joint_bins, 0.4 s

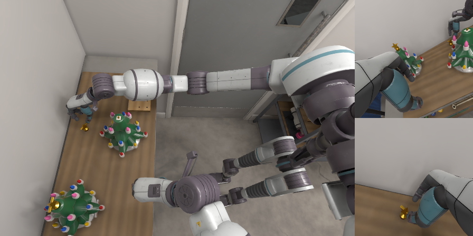R joints 58 25 -24 70 28 -65 35, 929 -298 96, 11 23 -97, 95 -29 4, 16, tips 22 32 153, 23 84 155, 9 54 93. L joints 110 49 -98 125 56 -72 80, 621 83 275, 0 -7 -100, -100 9 -1, 30, tips 22 -23 153, 22 -93 155, 9 -54 93. Torso joints 540. Base. Camera 614 178 995, -14 -44 -88, -99 12 10

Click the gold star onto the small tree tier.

125 124 128 122 127 137 126 35 128 128 128 128 128 128 128 128 128 128 128 128 128 128 128 128 65 128 128 128 128 128 128 128 128 128 128 128 128 128
